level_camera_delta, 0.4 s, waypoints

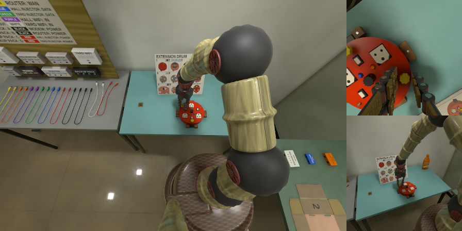R 64 795 482, 0 100 0, -84 0 54, 27. Base. Camera 856, 0 89 45, 100 0 0

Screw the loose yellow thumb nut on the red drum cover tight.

R500500500500504500482
